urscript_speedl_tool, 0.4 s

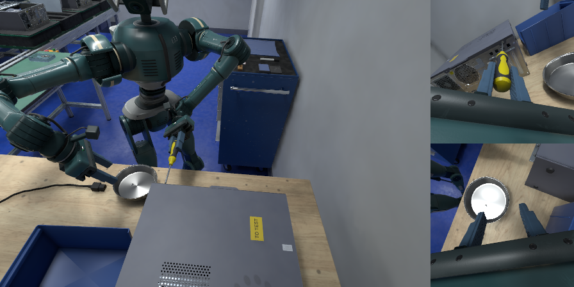R -279 492 409, 44 86 25, 50 0 -86, 57. L -115 525 541, -2 6 -100, -75 65 6, 24. Camera 1576, 2 68 74, 100 -4 0

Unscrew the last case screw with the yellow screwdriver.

speedl(in_tool([0.000, 0.000, 0.000, 0.00, 0.00, 0.00]), a=5) # right
rq_move(123) # right
speedl(in_tool([0.000, -0.004, 0.000, -0.18, 0.01, -2.20]), a=5) # left
rq_move(254) # left
